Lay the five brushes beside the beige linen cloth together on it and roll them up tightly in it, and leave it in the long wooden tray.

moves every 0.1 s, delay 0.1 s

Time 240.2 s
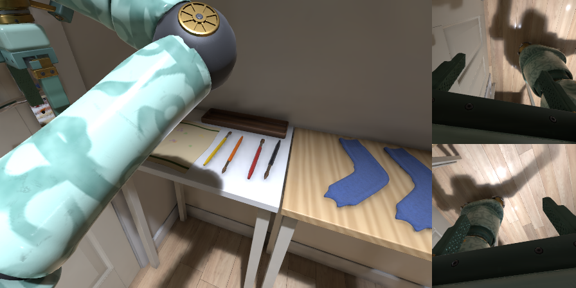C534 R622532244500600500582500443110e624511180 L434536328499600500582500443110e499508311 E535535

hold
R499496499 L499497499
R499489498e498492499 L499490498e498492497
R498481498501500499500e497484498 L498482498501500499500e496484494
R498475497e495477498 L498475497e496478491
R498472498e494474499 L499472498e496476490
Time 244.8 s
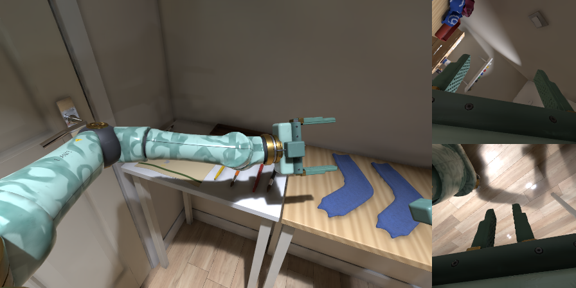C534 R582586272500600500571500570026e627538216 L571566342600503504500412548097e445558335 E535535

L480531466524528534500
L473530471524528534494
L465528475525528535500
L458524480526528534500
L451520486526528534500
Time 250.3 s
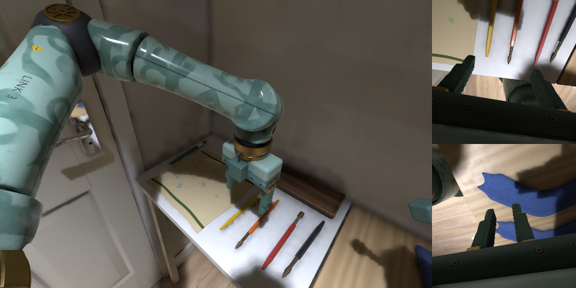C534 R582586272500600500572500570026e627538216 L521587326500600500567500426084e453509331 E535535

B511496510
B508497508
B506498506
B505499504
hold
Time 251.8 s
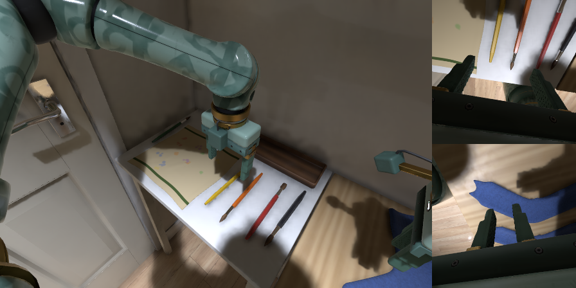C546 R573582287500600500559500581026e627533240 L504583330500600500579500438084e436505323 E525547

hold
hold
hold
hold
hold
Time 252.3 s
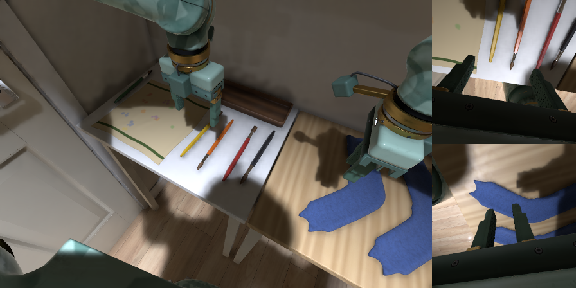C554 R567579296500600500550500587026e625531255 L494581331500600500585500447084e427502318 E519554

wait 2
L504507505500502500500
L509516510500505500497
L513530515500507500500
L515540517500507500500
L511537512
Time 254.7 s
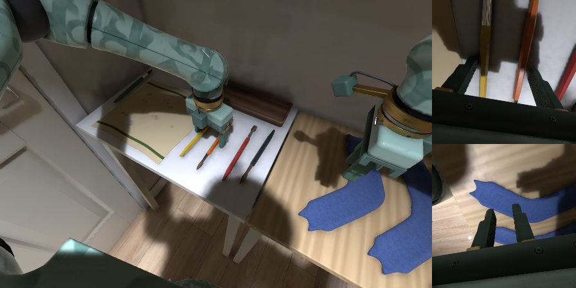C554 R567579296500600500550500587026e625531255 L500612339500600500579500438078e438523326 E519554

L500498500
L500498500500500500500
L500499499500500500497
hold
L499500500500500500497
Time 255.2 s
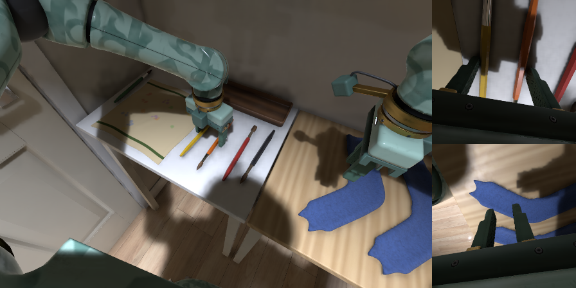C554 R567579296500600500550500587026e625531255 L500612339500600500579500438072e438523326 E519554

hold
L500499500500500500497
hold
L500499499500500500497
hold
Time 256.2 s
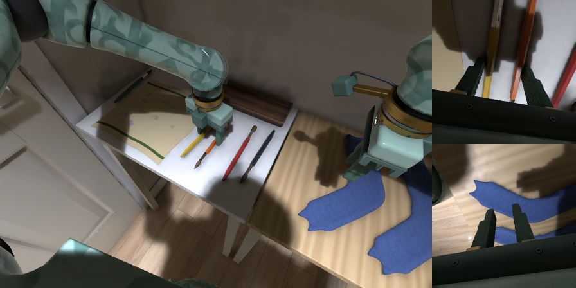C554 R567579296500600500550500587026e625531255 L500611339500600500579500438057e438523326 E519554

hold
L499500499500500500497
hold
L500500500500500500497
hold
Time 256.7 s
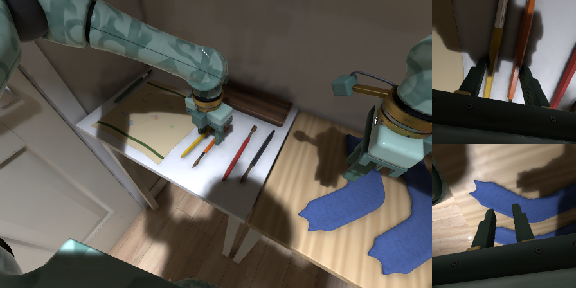C554 R567579296500600500550500587026e625531255 L500612339500600500579500438048e438523326 E519554

L500499499500500500497
hold
L499499500500500500497
hold
L500500500500500500497
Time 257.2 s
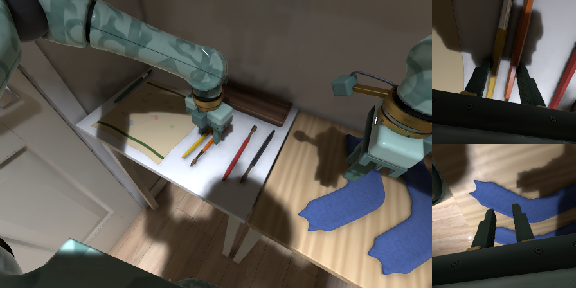C554 R567579296500600500550500587026e625531255 L500611339500600500579500438042e438523326 E519554

hold
L500499499500500500497
L500499499
L500499500500500500497
L500500500
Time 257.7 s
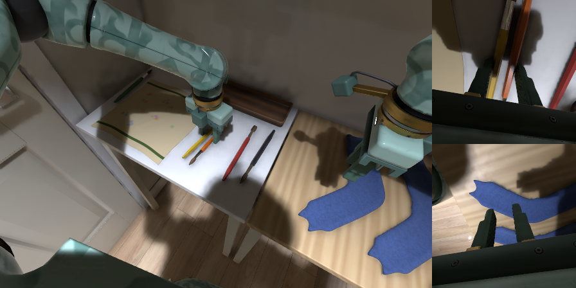C554 R567579296500600500550500587026e625531255 L500611339500600500579500438033e438523326 E519554

L500500499500500500497
hold
L500499499501500500497
hold
L500499500500500500497
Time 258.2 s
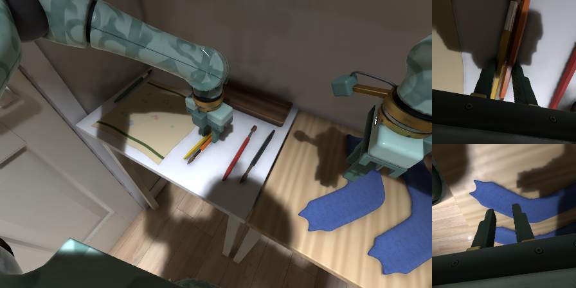C554 R567579296500600500550500587026e625531255 L500611339500600500579500438027e438523326 E519554

hold
L499500500500500500497
hold
L500500499500500500497
hold
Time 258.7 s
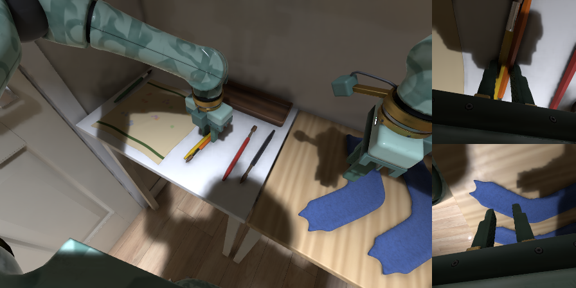C554 R567579296500600500550500587026e625531255 L500612339500600500579500438020e438523326 E519554

hold
hold
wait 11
L496491502
L492483505500501500500
L484476512500508500500
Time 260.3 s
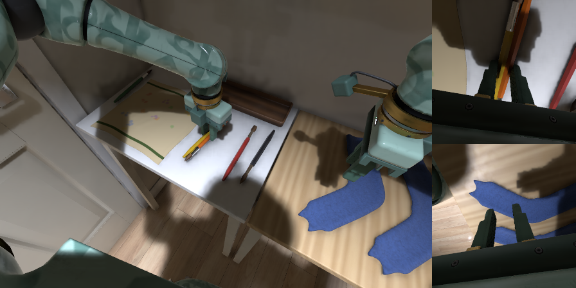C554 R567579296500600500550500587026e625531254 L499608340500600500578500438020e436521325 E519554

L476474518500517500500
L472482522500527500500
L471494523500534500500e477507495
L471499525500537500500e481510496
L471499525501538500500
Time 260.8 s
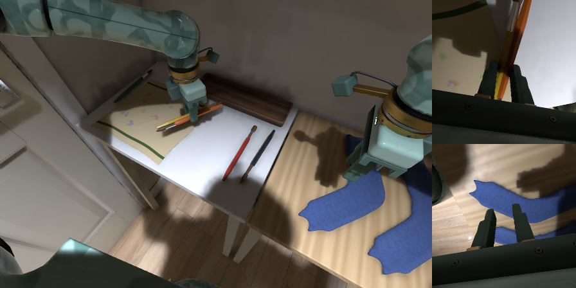C554 R567579296500600500550500587026e625531254 L486601350500600499544499410020e425521323 E519554

L471500524501538500500
L471500524501539500500
L472500524501539501500
L472502524501538501500
L477510520501531500500
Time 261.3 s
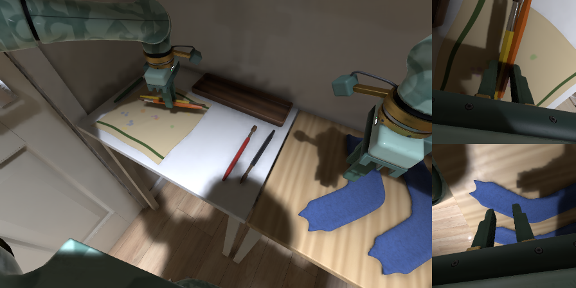C554 R567579296500600500550500587026e625531254 L470601364500600500474500404020e416528320 E519554

L482519515501523500500
L490522508501513500500
L497518502e502507501
L501510500e503501501
L501503500501500500508
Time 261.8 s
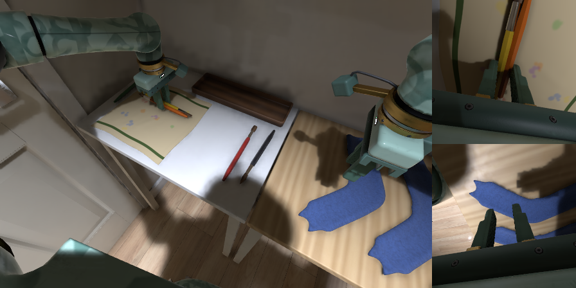C554 R567579296500600500550500587026e625531254 L464610369500600500447500415020e415535320 E519554

L500500499
hold
hold
hold
hold
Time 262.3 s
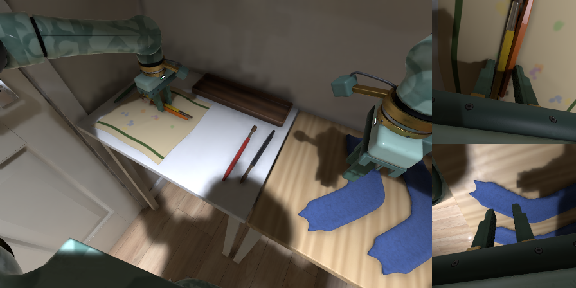C554 R567579296500600500550500587026e625531255 L464611369500600500447500415028e415535320 E519554

hold
L500493500
L500486500
L499482500500499500500
L498482501500496500500
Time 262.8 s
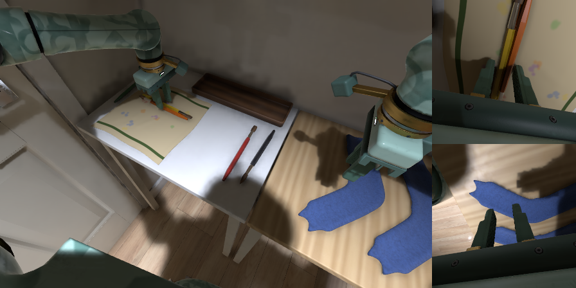C554 R567579296500600500550500587026e625531255 L464606369500600500448500415028e414533320 E519554

L492484508502484501500
L487488514503472501500
L484494517504465501500
L482497518504463501500
L482499518504464501500
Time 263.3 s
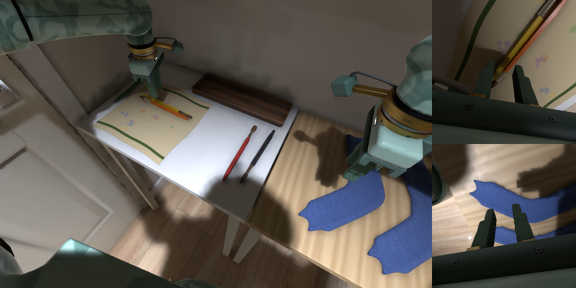C554 R567579296500600500550500587026e625531255 L457601377497600505495505400028e414530319 E519554

L483499519505464501500e505494502
L483498518505464501500
L483498518505464501500
L482498517505464501500
L481499518505464501500
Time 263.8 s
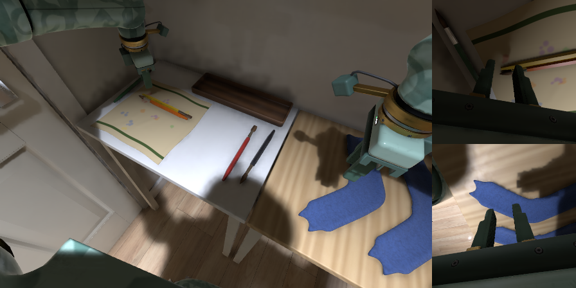C554 R567579296500600500550500587026e625531254 L448600386490599510554513417028e416528320 E519554

L477499520504465501500
L474499521504468501503
L476499517503480500500
L482499512501492500500
L490499506
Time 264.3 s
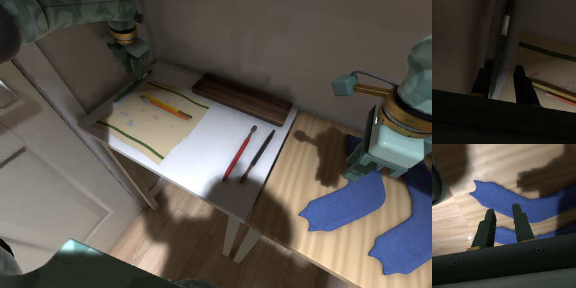C554 R567579295500600500550500587026e625531254 L436600396484598509588518456031e423530323 E519554

L497500501
hold
hold
hold
hold
L500504500501500500497
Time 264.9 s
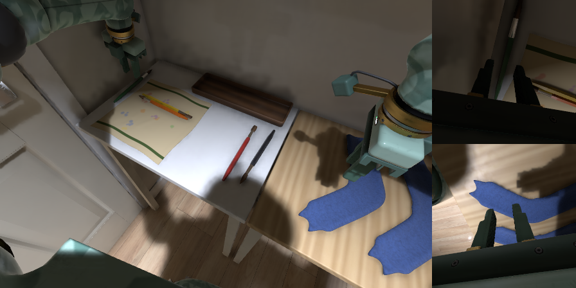C554 R567579296500600500550500587026e625531254 L434600397484598509588519456031e424531323 E519554

L500510500501500501496
L499517500e505506501
L499521500
L499518500
L500513500
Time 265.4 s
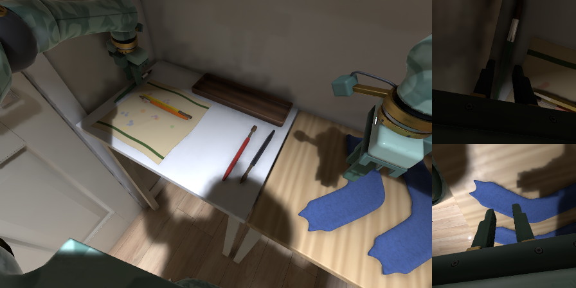C554 R567579296500600500550500587026e625531255 L434608397483598510588520456027e426534324 E519554

L500506500
hold
hold
L500500499500500500497
hold
L500500500501500501497
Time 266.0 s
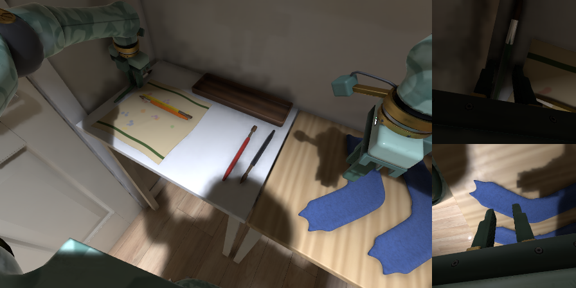C554 R567579296500600500550500587026e625531254 L434611397483598510587520456024e427536324 E519554

L500500500
L500500500500500500497
hold
L500500500500500500497
hold
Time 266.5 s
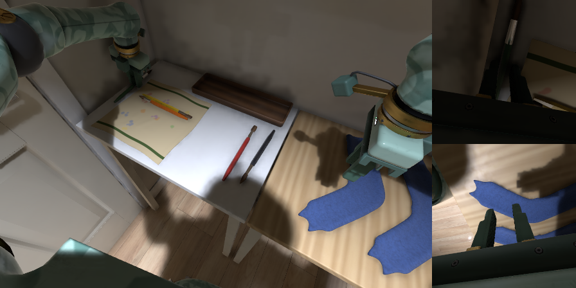C554 R567579296500600500550500587026e625531254 L434611397482598510587520456019e427536324 E519554

L500499499500500500497
hold
L499499500500500500497
hold
L500500499500500500497
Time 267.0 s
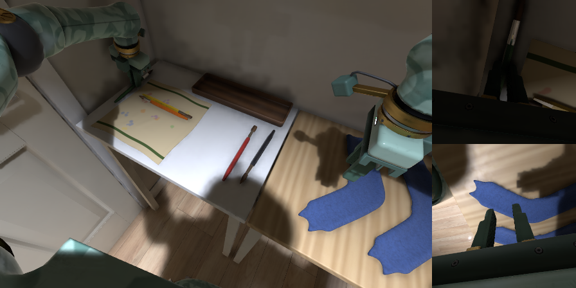C554 R567579296500600500550500587026e625531255 L434611397482598510587521456010e427536324 E519554

hold
hold
hold
hold
hold
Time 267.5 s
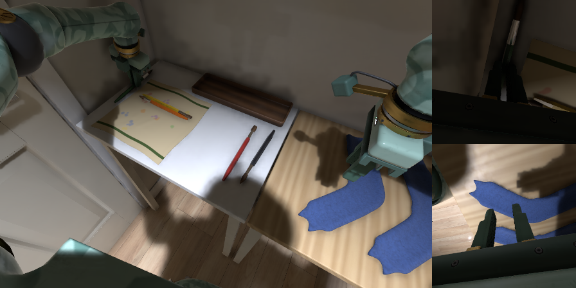C554 R567579296500600500550500587026e625531255 L434611397482598510587521456009e427536324 E519554

L500501499
hold
hold
L503492496
L507483492500502499500
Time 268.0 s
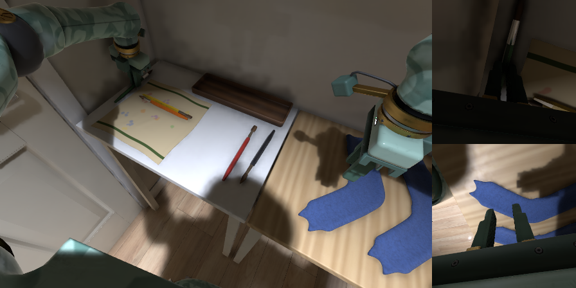C554 R567579296500600500550500587026e625531255 L434611397482598510587521456009e426535324 E519554

L514475484499512499500
L519476477497524500500
L521483474495533499500e479485491
L520493474494538499500e482492491
L519499474494541499500e484498492
